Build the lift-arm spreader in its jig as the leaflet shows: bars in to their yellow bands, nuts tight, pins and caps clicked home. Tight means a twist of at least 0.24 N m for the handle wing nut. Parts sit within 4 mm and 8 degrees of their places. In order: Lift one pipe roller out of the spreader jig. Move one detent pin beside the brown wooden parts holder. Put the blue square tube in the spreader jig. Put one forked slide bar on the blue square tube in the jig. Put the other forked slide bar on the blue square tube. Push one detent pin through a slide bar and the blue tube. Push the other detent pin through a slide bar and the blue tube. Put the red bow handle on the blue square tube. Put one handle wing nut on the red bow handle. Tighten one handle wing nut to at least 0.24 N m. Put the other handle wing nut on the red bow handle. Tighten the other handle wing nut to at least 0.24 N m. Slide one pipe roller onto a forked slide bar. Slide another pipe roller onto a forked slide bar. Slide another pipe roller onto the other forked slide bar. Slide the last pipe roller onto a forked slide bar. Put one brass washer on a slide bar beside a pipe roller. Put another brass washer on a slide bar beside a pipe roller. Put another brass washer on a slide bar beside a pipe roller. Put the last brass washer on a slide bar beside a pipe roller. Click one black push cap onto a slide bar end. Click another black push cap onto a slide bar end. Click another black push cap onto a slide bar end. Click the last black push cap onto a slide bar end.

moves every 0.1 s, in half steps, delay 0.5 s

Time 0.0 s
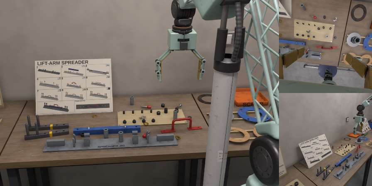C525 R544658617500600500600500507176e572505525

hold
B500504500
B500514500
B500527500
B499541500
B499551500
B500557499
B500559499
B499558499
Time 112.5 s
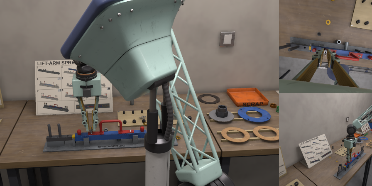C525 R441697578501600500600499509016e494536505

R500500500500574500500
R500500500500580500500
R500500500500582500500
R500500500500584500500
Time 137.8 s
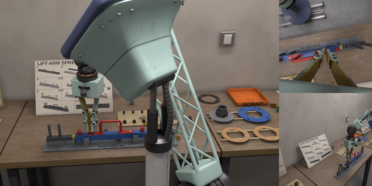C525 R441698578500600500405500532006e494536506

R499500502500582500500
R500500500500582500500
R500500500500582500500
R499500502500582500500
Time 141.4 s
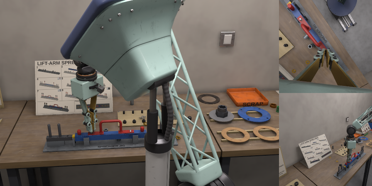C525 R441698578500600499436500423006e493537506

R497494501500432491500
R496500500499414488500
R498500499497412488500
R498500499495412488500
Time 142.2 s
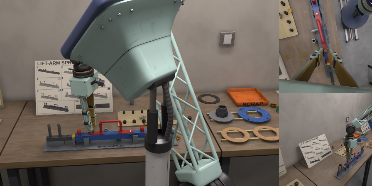C525 R441694578506600500481502402027e492537505

R500500500489418499500
R500500500491418500500
R500500500491418500500
R500500500489418499500
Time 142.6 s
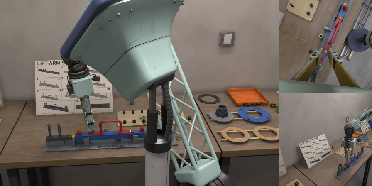C525 R440695578512599501542496409027e489538505

R500500500489418499500
R500500500491418500500
R500500500492418498500
R500500500490418497500
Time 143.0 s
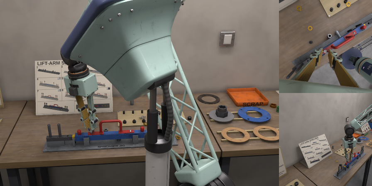C525 R440694578512599501586490450027e489538505

R500500500489418499500
R502500501489418499500
R500500500491418500500
R498500499491418500500
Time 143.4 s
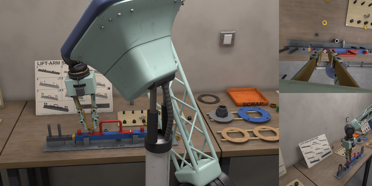C525 R440695578512599502599488510027e489538505

R500500500490418497500
R500500500490418497500
R500500500489418499500
R501500498491418500500
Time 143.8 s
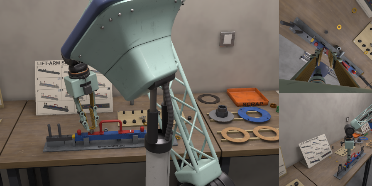C525 R440695578512599501575490565027e489538505

R500500500491418500500
R500500500489418499500
R501500503490418497500
R500500500490418497500
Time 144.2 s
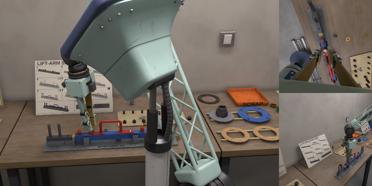C525 R440695578512599501524496597027e489538505

R498500499491418500500
R500500500491418500500
R500500500489418499500
R500500500489418499500
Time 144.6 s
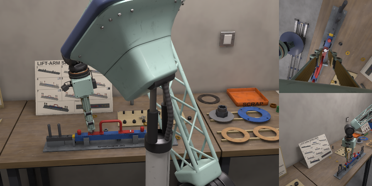C525 R440695578511599501464504593027e489538505

R500500500489418499500
R500500500491418500500
R500500500491418500500
R500500500492418498500
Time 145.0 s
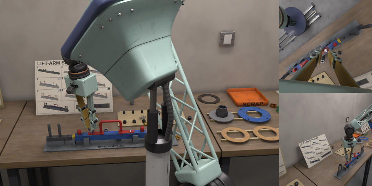C525 R440695578512599501417509556027e489538505

R500508500492436498500
R500522500496470500500
R502526501
R501514498500500500500
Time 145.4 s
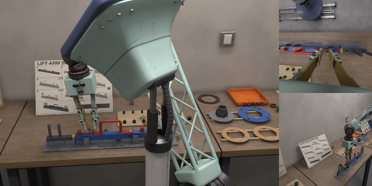C525 R440695578512599501401512497027e489538505

hold
hold
hold
R502500501500528513480
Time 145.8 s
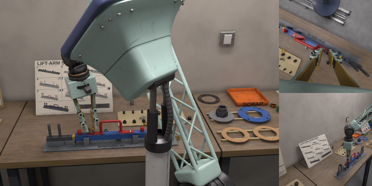C525 R440697578512599500408511461027e488539506

R504500502501558525500
R508498502503576521500
R503498499500580509500
R500498500499582502500
R499500502498582499500
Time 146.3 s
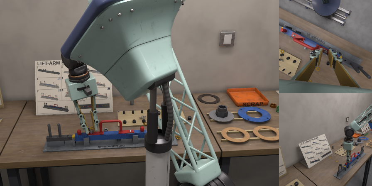C525 R440698578512599501408511461027e488539507

R500500500501582498500
R500500500501582498500
R498500499500582500500
R499500502500584500500
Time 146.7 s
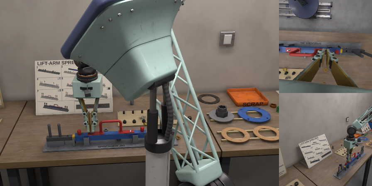C525 R441698578499600500400499510005e494537506

R499500502500582500500
R499500502500582500500
R500500500500582500500
R500500500500582500500
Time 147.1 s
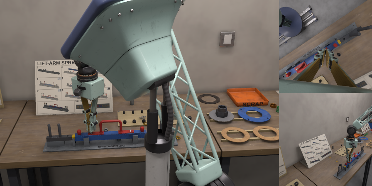C525 R441698578500600500424500565005e494537506

R499500502500582500500
R499500502500582500500
R499500502500582500500
R500500500500584500500
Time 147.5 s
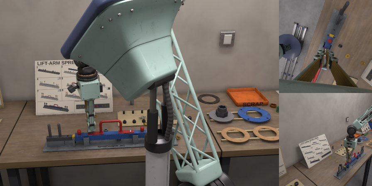C525 R441698578500600500475500597005e494537506

R500500500500584500500
R500500500500582500500
R500500500500582500500
R500500500500582500500
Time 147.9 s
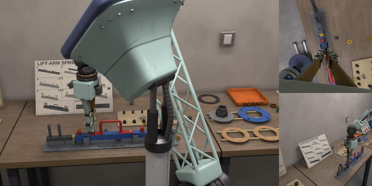C525 R441698578500600500534500594005e494537506

R500500500500582500500
R500500500500582500500
R500500500500582500500
R500500500500582500500
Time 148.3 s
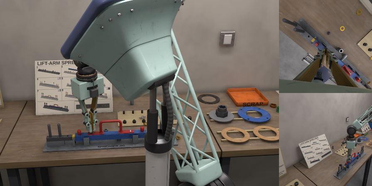C525 R441698578500600500582500557005e494537506

R500500500500582500500
R500500500500582500500
R500500500500582500500
R499500502500582500500
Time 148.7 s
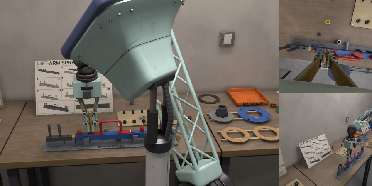C525 R441698578500600500600500500005e494537506

R499500502500584500500
R500500500500584500500
R500500500502582501500
R497500501502582501500
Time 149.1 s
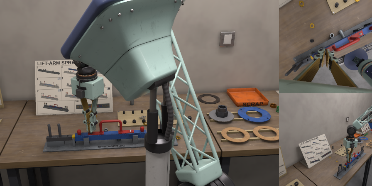C525 R441698578500600500582500443005e493537506

R497500501500582500500
R499500502500582500500
R502500501500582500500
R500500500500582500500
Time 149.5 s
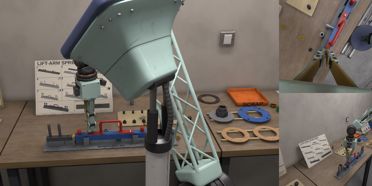C525 R441698578501600500534499406005e493537506

R500500500500562500500
R500500500500530500500
hold
hold
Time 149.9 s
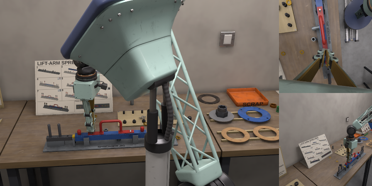C525 R441698578500600500474500403005e493537506

R502486501500498500521
R502474501500492500500
R500478500500464496500
R497494501500432491500
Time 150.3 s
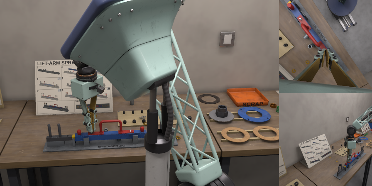C525 R441698578500600500436500423005e493537506

R496502500497416488500
R498500499497412488500
R496502500495412488500
R498500499493414488500
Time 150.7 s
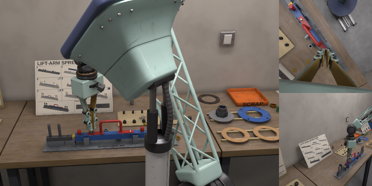C525 R441696578500600500437500422010e494536505

R497500501493416492500
R501500498491416496500
R500500500489418499500
R500500500489418499500
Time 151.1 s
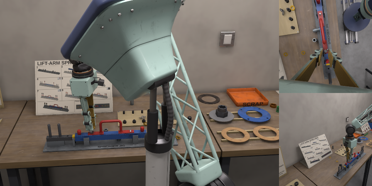C525 R440695578507600500488501401027e491537505

R500500500491418500500
R500500500491418500500
R500500500489418499500
R500500500490418497500
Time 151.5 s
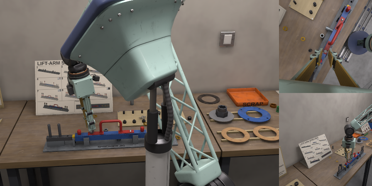C525 R440695578512599501549495413027e488538505

R500500500492418498500
R500500500491418500500
R500500500489418499500
R500500500489418499500
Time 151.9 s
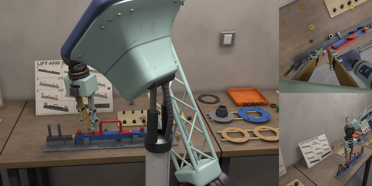C525 R440695578512599501590490458027e489538505

R500500500489418499500
R500500500491418500500
R500500500492418498500
R501500498490418497500
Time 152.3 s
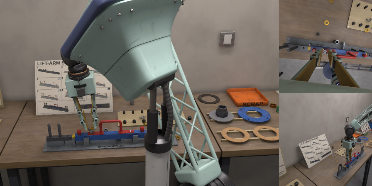C525 R440695578512599502598488517027e489538505

R500500500489418499500
R499500502489418499500
R500498500491418500500
R500500500491418500500
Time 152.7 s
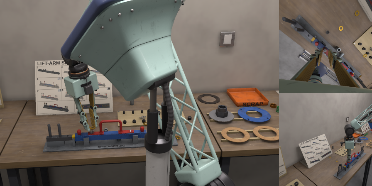C525 R440695578511599501570491571027e489538505

R501500498490418497500
R500500500490418497500
R500500500489418499500
R500500500491418500500
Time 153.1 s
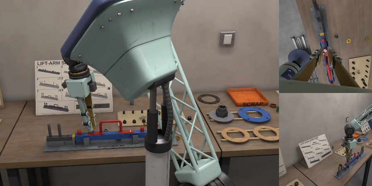C525 R440695578511599501516497599027e489538505

R500502500491418500500
R500500500489418499500
R500500500489418499500
R500500500491418500500
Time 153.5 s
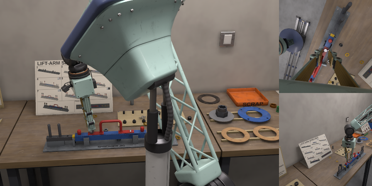C525 R440695578512599501457504590027e489538505

R500500500492418498500
R500500500490418497500
R498500499489418499500
R500508500493436501500
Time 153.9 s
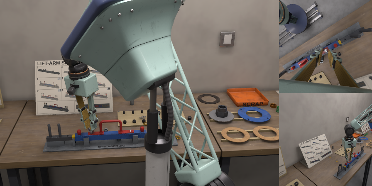C525 R440695578512599501413510549027e489538505

R500522500496468500500
R500524500
R500514500
hold
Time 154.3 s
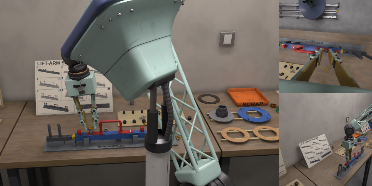C525 R440695578512599501401512490027e489538505

R500500500
hold
hold
R502500501502528514481
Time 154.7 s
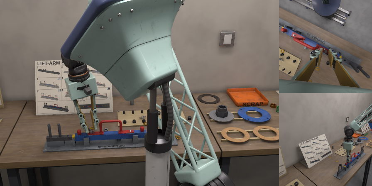C525 R440698578512599500409511461027e487540507

R504500500501558525500
R508498502501574521500
R502500501502580510500
R499498502500582500500
R499498502501582498500
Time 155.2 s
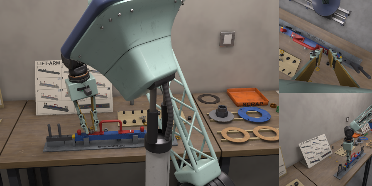C525 R440699578512599500408511461027e487540507

R499500502501584498500
R500500500500584500500
R500500500500582500500
R500500500500582500500
